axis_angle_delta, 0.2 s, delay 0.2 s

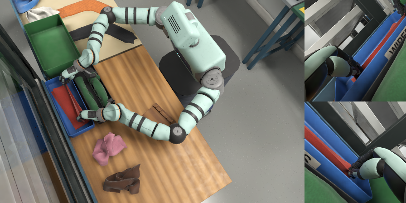R 771 -174 836, 44 -1 -90, 90 -1 44, 0, tips 13 38 104, 18 45 106, 4 38 103. L 772 45 836, 44 -24 -86, -80 34 -50, 0, tips 11 -41 104, 18 -41 105, 2 -43 107. Base. Camera 741 506 1938, -27 -31 -91, -87 49 8

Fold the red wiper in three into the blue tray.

right position: 0.0 0.0 0.0; gripper: 2.0; thumb: 0.0 -1.5 0.0; index: 0.0 0.9 -0.2; middle: 0.0 1.7 0.1
left position: 0.0 0.0 0.0; gripper: 1.9; thumb: 0.3 1.8 0.1; index: 0.0 -1.3 0.1; middle: 0.1 -1.1 -0.1
base: 0.0 0.0 0.0
